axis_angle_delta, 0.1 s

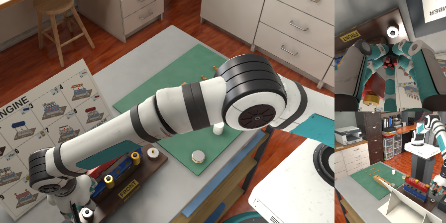R 459 521 129, 12 -14 -98, 94 33 7, 23, tips 0 -18 147, 19 -6 146, 12 16 146, -11 16 147, -18 -5 146. Base. Camera 43 588 951, 47 -41 -78, -65 -76 1

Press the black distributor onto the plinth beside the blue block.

position: 0.1 -0.1 -4.0; rotation: 0.93 -0.27 0.26 0.3; gripper: 0.8; thumb: 0.0 1.3 -0.7; index: -1.7 0.6 -1.0; middle: -1.1 -1.5 -1.0; ring: 1.1 -1.5 -1.0; little: 1.6 0.5 -0.9
